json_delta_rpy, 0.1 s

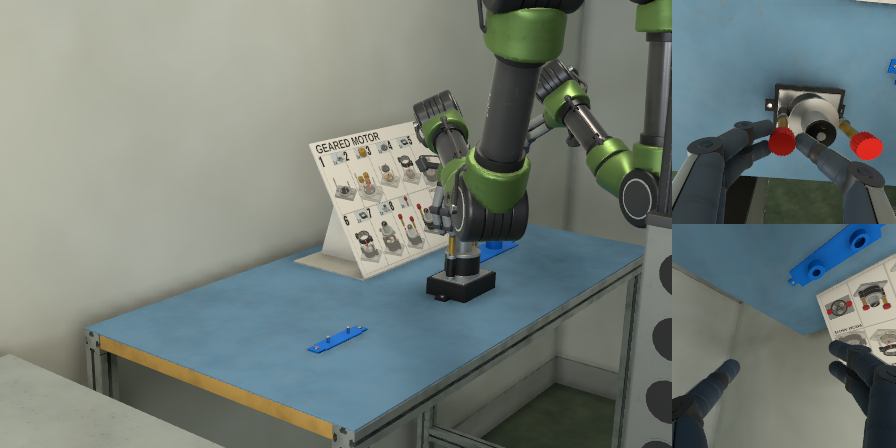R 410 -499 263, 56 -47 -68, 60 80 -7, 89, tips 0 -54 145, 12 53 147, -12 53 147. L 424 -160 141, 0 1 -100, 1 -100 -1, 20, tips 0 19 144, 12 -18 146, -12 -19 146. Base. Camera -541 1368 646, 61 -74 -27, -77 -64 1

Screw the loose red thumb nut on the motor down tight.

{"left": {"position": {"x": 0.0, "y": -0.2, "z": 0.7}, "rotation": {"roll": -0.3, "pitch": 0.0, "yaw": 9.1}, "grip": 0.13, "thumb": {"thumb_x": 0.0, "thumb_y": -1.5, "thumb_z": 1.2}, "index": {"index_x": 0.0, "index_y": 3.1, "index_z": 1.0}, "middle": {"middle_x": 0.0, "middle_y": 1.6, "middle_z": 1.1}}}
